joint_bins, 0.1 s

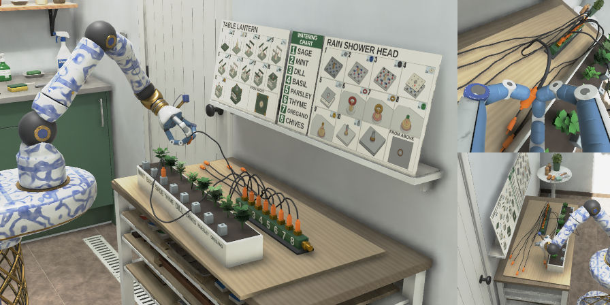R joints 0 35 27 108 103 -73 54, 558 -30 1028, 32 -74 -59, -94 -33 -9, 7, tips 0 -14 132, 9 6 132, -2 9 131. Torso joints 576. Base. Camera -369 -1752 1623, 50 81 -31, 85 -53 0

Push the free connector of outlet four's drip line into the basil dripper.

123 121 129 146 123 118 139 0 128 128 128 128 128 128 128 128 128 128 128 128 128
